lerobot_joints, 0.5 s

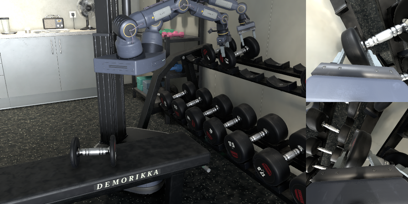R joints -50 86 -9 34 1 57 60, 513 325 828, 14 27 -95, 20 93 30, 65. L joints 28 47 18 59 -42 56 -80, 643 454 884, 27 14 -95, -94 -19 -30, 66. Torso joints 464. Camera 763 -1534 1096, -36 88 -31, 93 37 -2
{"right_j1.pos": -49.6, "right_j2.pos": 85.7, "right_j3.pos": -9.3, "right_j4.pos": 34.3, "right_j5.pos": 0.6, "right_j6.pos": 57.5, "right_j7.pos": 60.3, "right_grip.pos": 59, "left_j1.pos": 27.5, "left_j2.pos": 46.6, "left_j3.pos": 18.2, "left_j4.pos": 59.2, "left_j5.pos": -41.9, "left_j6.pos": 56.1, "left_j7.pos": -80.4, "left_grip.pos": 60, "t1.pos": 463.7}

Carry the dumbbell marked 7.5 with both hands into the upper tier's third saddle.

{"right_j1.pos": -49.1, "right_j2.pos": 88.9, "right_j3.pos": -8.9, "right_j4.pos": 26.5, "right_j5.pos": -0.3, "right_j6.pos": 62.9, "right_j7.pos": 56.1, "right_grip.pos": 49, "left_j1.pos": 28.0, "left_j2.pos": 49.7, "left_j3.pos": 19.5, "left_j4.pos": 53.3, "left_j5.pos": -41.0, "left_j6.pos": 60.4, "left_j7.pos": -87.5, "left_grip.pos": 49, "t1.pos": 465.9}
